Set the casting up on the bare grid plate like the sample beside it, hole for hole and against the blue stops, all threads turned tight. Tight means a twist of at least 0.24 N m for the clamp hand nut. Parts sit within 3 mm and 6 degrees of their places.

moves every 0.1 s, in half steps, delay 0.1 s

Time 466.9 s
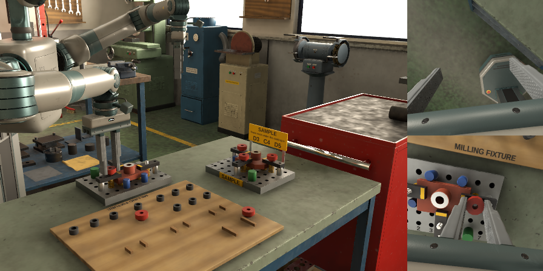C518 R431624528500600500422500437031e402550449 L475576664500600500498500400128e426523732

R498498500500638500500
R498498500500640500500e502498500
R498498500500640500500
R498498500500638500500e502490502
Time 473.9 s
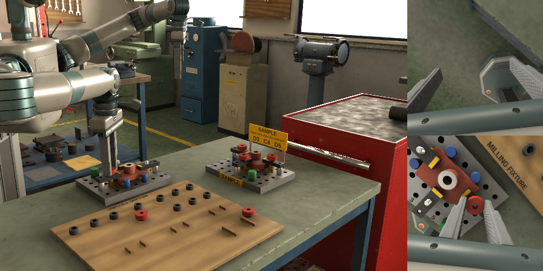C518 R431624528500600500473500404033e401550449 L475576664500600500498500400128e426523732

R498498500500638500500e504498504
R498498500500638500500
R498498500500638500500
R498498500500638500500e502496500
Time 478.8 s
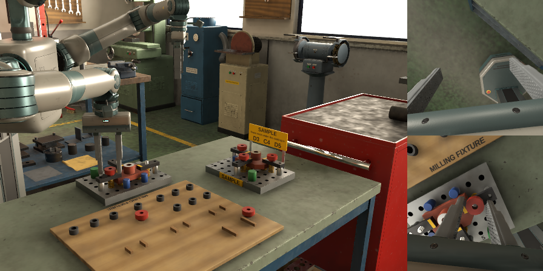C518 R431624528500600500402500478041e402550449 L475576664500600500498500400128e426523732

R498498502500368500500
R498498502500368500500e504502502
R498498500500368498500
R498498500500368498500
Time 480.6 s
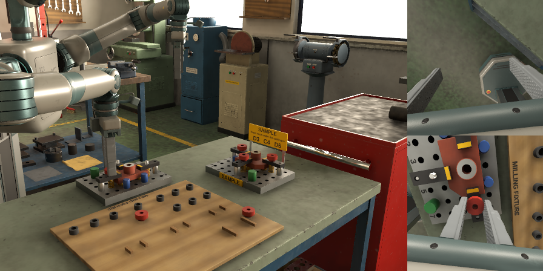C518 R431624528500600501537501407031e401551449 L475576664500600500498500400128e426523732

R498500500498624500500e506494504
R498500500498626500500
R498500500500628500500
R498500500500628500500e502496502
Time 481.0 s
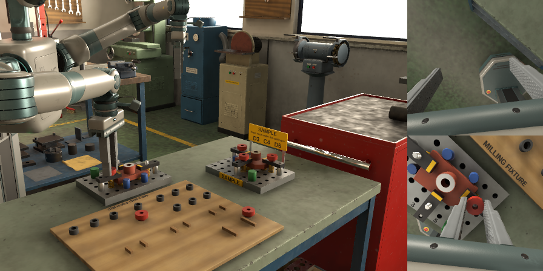C518 R431624528500600500467500406031e401550449 L475576664500600500498500400128e426523732

R498498500500628500500
R498498500500628500500
R498498500500628500500e502498500
R498498500500628500500
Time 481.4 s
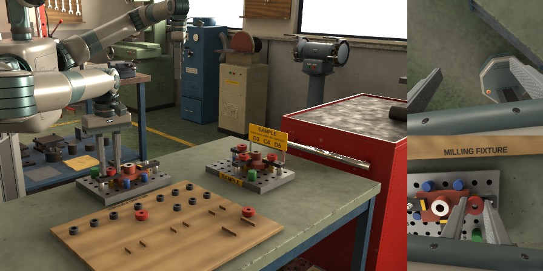C518 R431624528500600500410500456031e401550449 L475576664500600500498500400128e426523732

R498498500500626500500
R498498500500626502500e502496500
R498498500500628502500
R498498500500628500500
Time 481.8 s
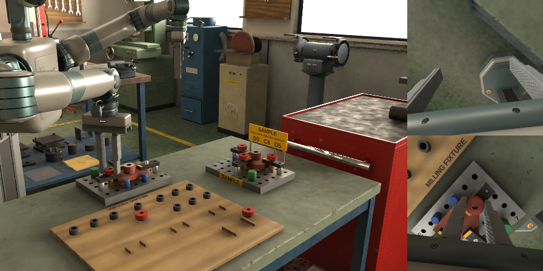C518 R431624528500600500405500530031e402549449 L475576664500600500498500400128e426523732

R498498500500628500500e504498504
R498498500500628500500
R498498500500628500500
R498498500500628500500e502496502
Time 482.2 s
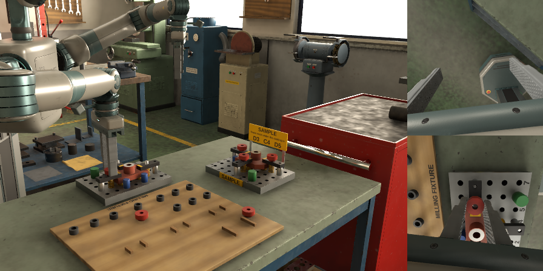C518 R431624528500600500452500588031e402549449 L475576664500600500498500400128e426523732

R498498500500628500500
R498498500500628500500
R498498500500628500500e502498502
R498498500500628500500
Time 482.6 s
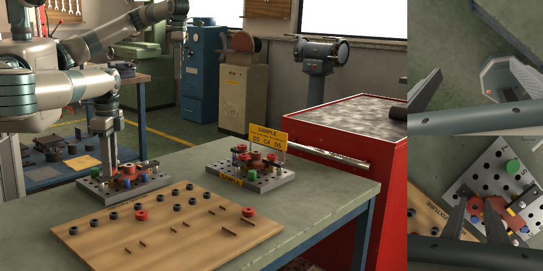C518 R431624528500600500527500596031e402549449 L475576664500600500498500400128e426523732

R498498500500622500500
R498498500500586500500
R498498500500546500500
hold
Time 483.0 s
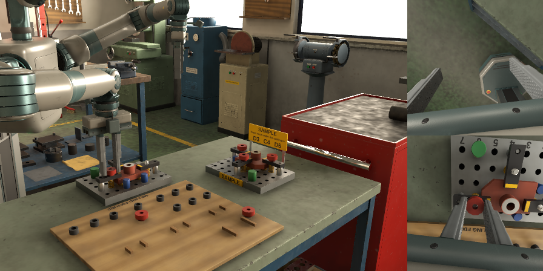C518 R431624528500600500582500557031e402549449 L475576664500600500498500400128e426523732

hold
hold
R498498500500504500511
hold
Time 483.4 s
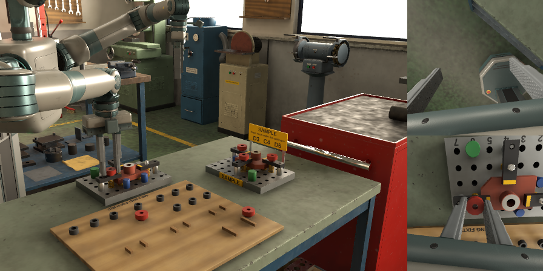C518 R431624528500600500585500553031e402549449 L475576664500600500498500400128e426523732

hold
hold
R498496500
R502478500500496500500e500482502
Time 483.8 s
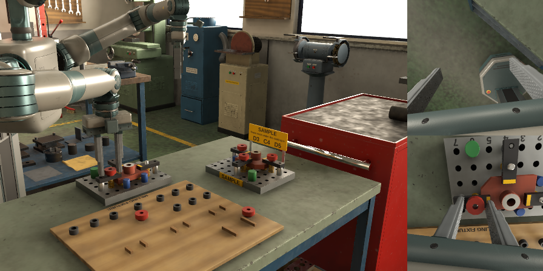C518 R431624528500600500586500551042e402549449 L475576664500600500498500400128e426523732

R508460498500490500500
R530450491500476500500
R551454482500464500500
R571466473500456500500
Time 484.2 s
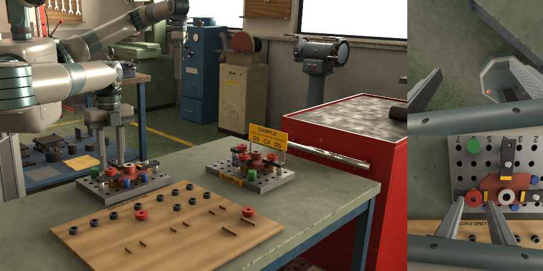C518 R434618527499600500581500559042e401546449 L475576664500600500498500400128e426523732

R579478469500454500500
R581486469500452498500
R581490471500452498500
R581492471500452498500e523500513
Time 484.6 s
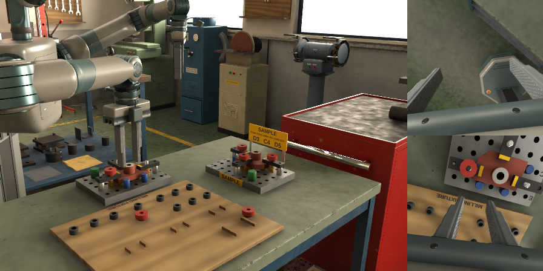C518 R448615522499600500562500579042e402545450 L475576664500600500498500400128e426523732

R583496468500452498503e525498515
R583498468500452498500e527498517
R583498468500452498500
R583498468500452498500
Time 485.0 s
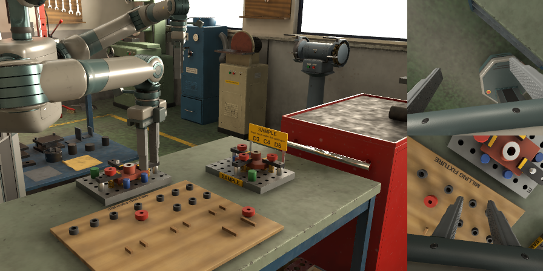C518 R463614517499600500536500593045e406545452 L475576664500600500498500400128e426523732

R583496468500452498500
R583498470498452498500
R583498470498452498500
R583498470500450498500
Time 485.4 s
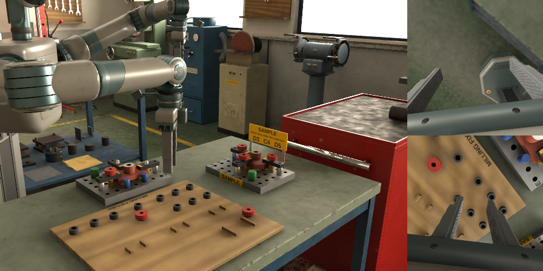C518 R478614511499600500508500600045e412546456 L475576664500600500498500400128e425523732

R583498468500452498500e541502532
R581498469500452498500e541500534
R581498469498452498500e544500538
R583498468500452498500e546502542
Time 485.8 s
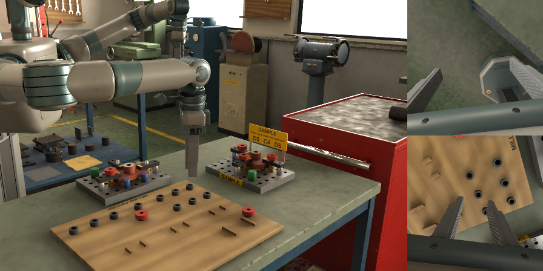C518 R493614506499600500479499598045e419546461 L475576664500600500498500400128e425523732

R583498468500452498500
R583500470500452498500
R583502470498452496500
R583506470498452496500
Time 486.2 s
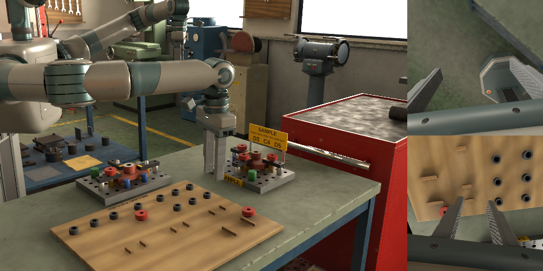C518 R507614500499600501452499588045e427547468 L475576664500600500498500400128e425523732

R581508469498452498500
R581514469500450498500
R575524473500452498500
R557536480500460498500
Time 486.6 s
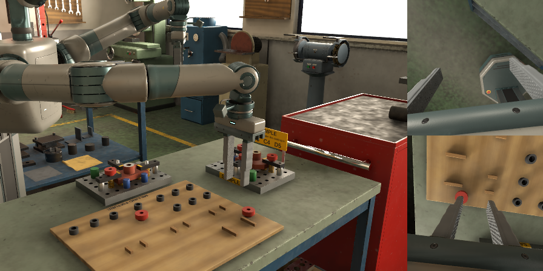C518 R522616495499600501428499570045e436549479 L475576664500600500498500400128e425523732

R535542486498470498500
R516532493498482498500
hold
hold
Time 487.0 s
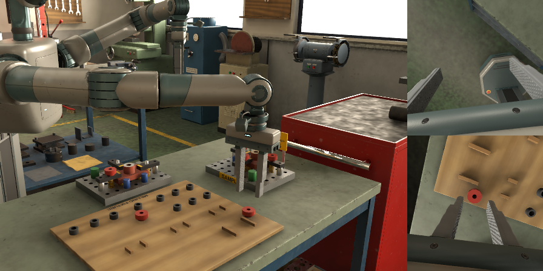C518 R528623492499600500418499557045e443554489 L475576664500600500498500400128e425523733

hold
hold
R498516500
R498536500
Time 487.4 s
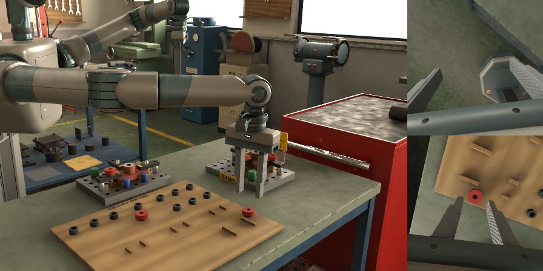C518 R529623492499600500417500556045e443554489 L475576664500600500498500400128e425523733

R496558500
R496566500
R496558500
R496544500
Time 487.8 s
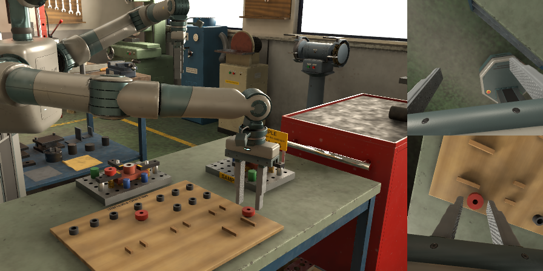C518 R529633492499600500417499556045e443558489 L475576664500600500498500400128e425523733

R496522500
hold
R496500500
R496498500500500498478
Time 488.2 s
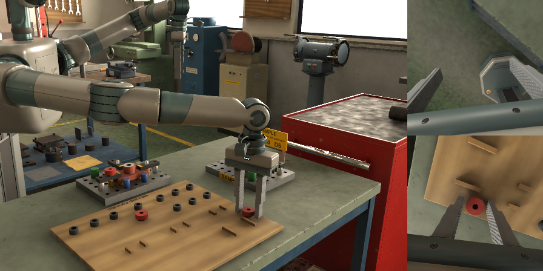C518 R529637492500600500417500556045e443562489 L475576664500600500498500400128e425523733

hold
hold
R498498500500500500500
hold
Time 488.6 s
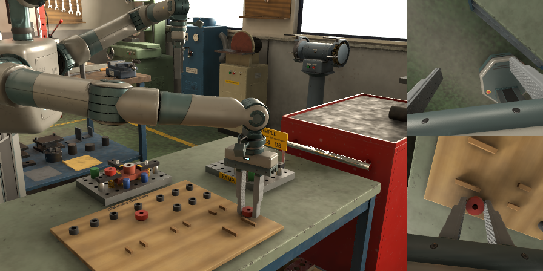C518 R528638492500600500417500556033e443561488 L475576664500600500498500400128e425523733

hold
hold
R496482500
R496464500
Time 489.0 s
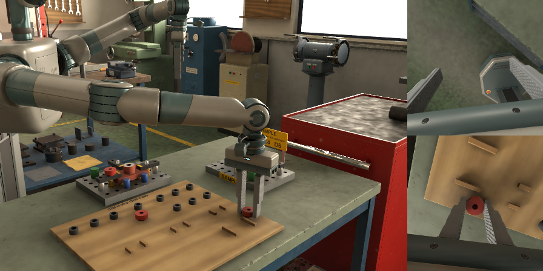C518 R529638492500600500417500556033e443562489 L475576664500600500498500400128e425523733

R496438500
R494420502500496500500
R488414508500482500500
R479422515500468500500
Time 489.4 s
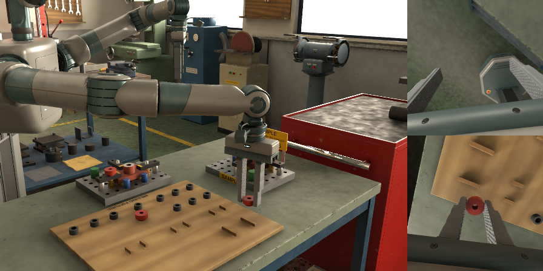C518 R528627492500600500417500555033e442557488 L475576664500600500498500400128e425523733

R467436525500458500500
R455450534500454500500
R446462540500454502500
R442470542500454502500
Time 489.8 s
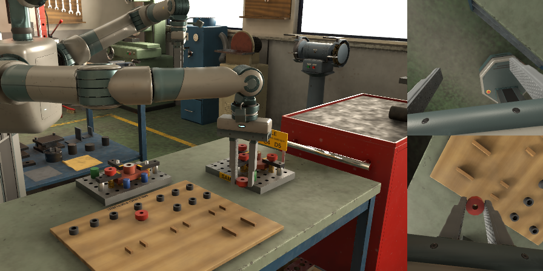C518 R523617497501600499406501533033e439551483 L475576664500600500498500400128e425523733

R440478547502454502500e475484469
R438484547502454502500
R438488549502454502500
R438492549500454500500
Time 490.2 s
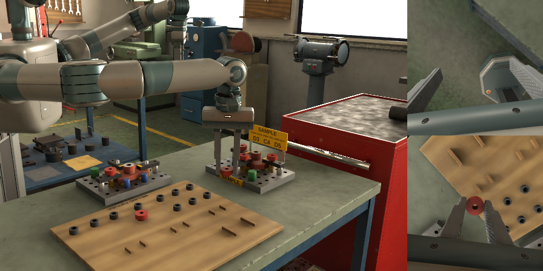C518 R513613504500600500400500506033e433547475 L475576664500600500498500400128e425523733

R438494549500454500500
R438494547500454500500
R438496547502454502500
R438496547502454502500
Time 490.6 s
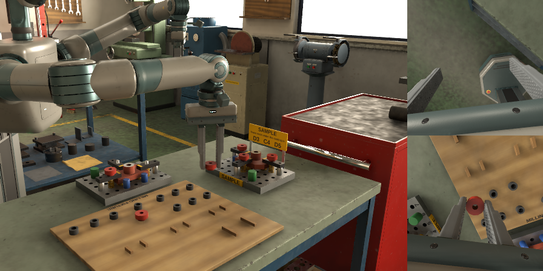C518 R503613513501600499403501478033e428547470 L475576664500600500498500400128e425523733

R438498549502454502500
R438498549500454502500
R438498549500454500500
R438498547500454500500
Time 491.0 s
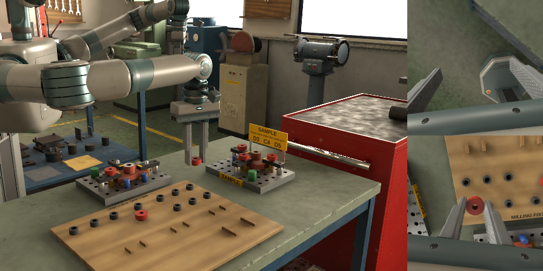C518 R492613521500600500413500451033e426547467 L475576664500600500498500400128e425523733

R438496547500454500500
R438498547500454502500e498496498
R438498549500454502500e500496500
R438498549500454502500e500494500
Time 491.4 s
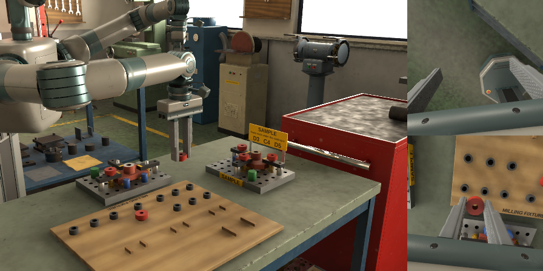C518 R482613529501600499430500429033e424547466 L475576664500600500498500400128e425523732

R438498549502454502500
R438498547500454502500
R438500547500454502500
R438502547500454500500
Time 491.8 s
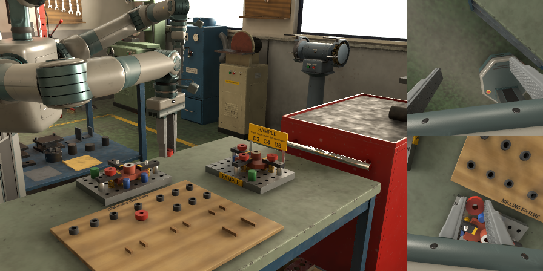C518 R471613537500600500452500412033e424546466 L475576664500600500498500400128e425523732

R438504549502454500500
R438506547502454500500
R440512545500454502500
R446520540500456502500
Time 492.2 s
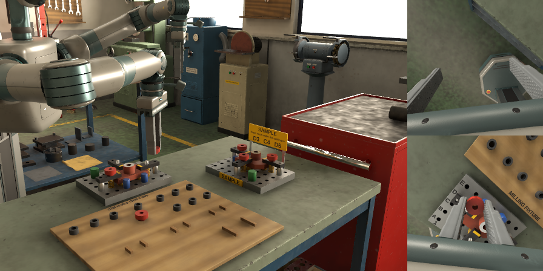C518 R461614546501600500478500402033e426547467 L475576664500600500498500400128e425523732

R463528528500468502500e515510513
R481532515
R494524504
hold
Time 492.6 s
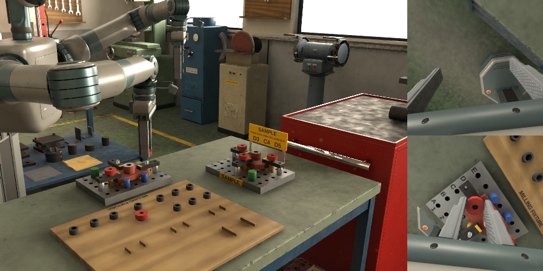C518 R455619550500600500496500400033e428548469 L475576665500600500498500400128e425523732

hold
hold
R496500498
R496504498
R498508498
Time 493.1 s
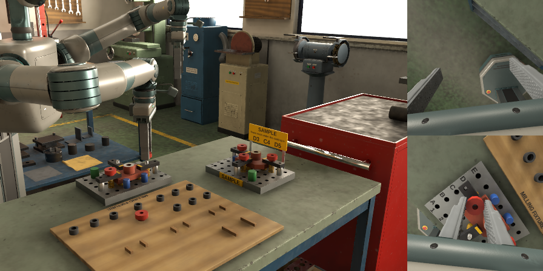C518 R455620550500600500496500400033e428549469 L475576664500600500498500400128e425523732

R498510500
R498512500
R498512500500508498500
R498508500500544498500
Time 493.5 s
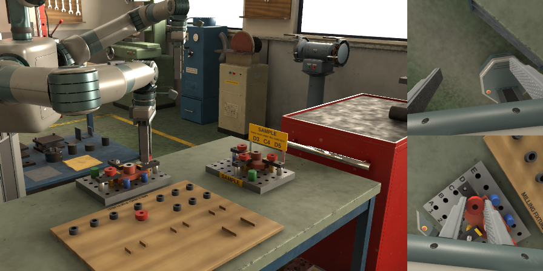C518 R455622550500600500496500400033e428550469 L475576664500600500498500400128e425523733

R498502500500584500500
R498502500500614500500e502498502
R498502500500626500500
R498502500500630500500
